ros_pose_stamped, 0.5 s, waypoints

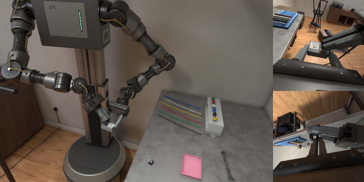R 348 255 154, 21 69 -69, -96 29 0, 6. L 352 276 119, 87 -26 -41, -29 -96 0, 65. Camera 1018 501 727, -85 -12 -51, -16 99 3
right_pose: {position: {x: 0.3484, y: 0.2552, z: 0.1539}, orientation: {x: -0.550, y: 0.737, z: 0.232, w: 0.315}}
right_gripper: {position: 0.0059}
left_pose: {position: {x: 0.3517, y: 0.2755, z: 0.1191}, orientation: {x: 0.832, y: -0.123, z: 0.536, w: 0.080}}
left_gripper: {position: 0.0646}

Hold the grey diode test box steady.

right_pose: {position: {x: 0.3486, y: 0.2547, z: 0.1432}, orientation: {x: -0.551, y: 0.739, z: 0.232, w: 0.311}}
right_gripper: {position: 0.0000}
left_pose: {position: {x: 0.3514, y: 0.2757, z: 0.1204}, orientation: {x: 0.831, y: -0.122, z: 0.537, w: 0.081}}
left_gripper: {position: 0.0550}
